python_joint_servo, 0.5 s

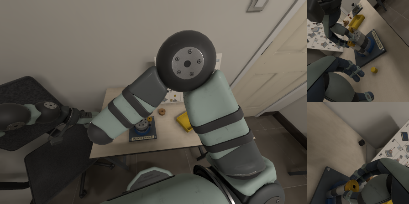R joints 140 -15 66 113 73 -15 61, 400 11 106, 1 0 -100, 84 -54 1, 19, tips 14 23 105, 20 54 106, 5 55 106, -8 36 47. L joints 144 53 36 123 28 -28 -93, 402 165 109, -1 0 -100, -18 98 0, 31, tips 13 -17 104, 20 -61 106, 5 -61 105, -8 -33 55. Torso joints 634. Base. Head -16 51. Camera 128 -18 562, 61 -18 -78, -28 -96 0
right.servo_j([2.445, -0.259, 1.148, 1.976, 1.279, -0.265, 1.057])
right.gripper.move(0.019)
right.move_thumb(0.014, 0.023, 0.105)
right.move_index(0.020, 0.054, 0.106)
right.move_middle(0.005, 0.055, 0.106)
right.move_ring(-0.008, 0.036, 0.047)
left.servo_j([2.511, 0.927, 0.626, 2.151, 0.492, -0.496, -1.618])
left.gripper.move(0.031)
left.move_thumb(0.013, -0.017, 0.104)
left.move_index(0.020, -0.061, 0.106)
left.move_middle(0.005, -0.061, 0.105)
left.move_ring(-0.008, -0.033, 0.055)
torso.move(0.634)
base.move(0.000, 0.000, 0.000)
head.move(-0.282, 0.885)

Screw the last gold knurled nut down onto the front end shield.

right.servo_j([2.496, -0.062, 1.090, 2.203, 1.010, 0.057, 0.609])
right.gripper.move(0.025)
right.move_thumb(0.013, 0.019, 0.105)
right.move_index(0.021, 0.058, 0.106)
right.move_middle(0.005, 0.059, 0.106)
left.servo_j([2.510, 0.926, 0.627, 2.148, 0.492, -0.498, -1.617])
left.move_index(0.020, -0.061, 0.105)
